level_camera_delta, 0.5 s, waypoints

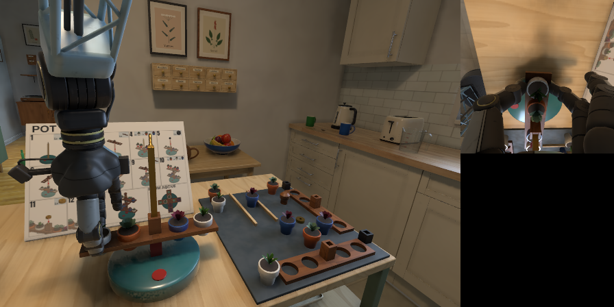R -240 289 379, -2 100 4, -38 -5 92, 39, tips 0 -31 176, 30 98 175, 0 31 178, -30 98 175. Camera 399, 2 29 96, 100 -5 0

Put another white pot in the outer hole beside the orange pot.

R499502500500500500485t500504499i500506497m500492498r500506497
